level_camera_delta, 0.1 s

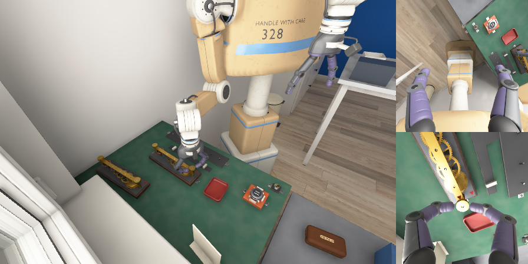R -36 560 446, 0 100 1, 90 0 44, 27, tips 0 -22 130, 0 21 130. L 335 258 517, 0 100 0, -96 0 -30, 126, tips 0 75 146, 0 -74 147. Base. Camera 1448, -2 64 77, 100 2 0

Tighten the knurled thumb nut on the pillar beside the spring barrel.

R501499500500500500501t500500500i500500500 L500500500 B500500500
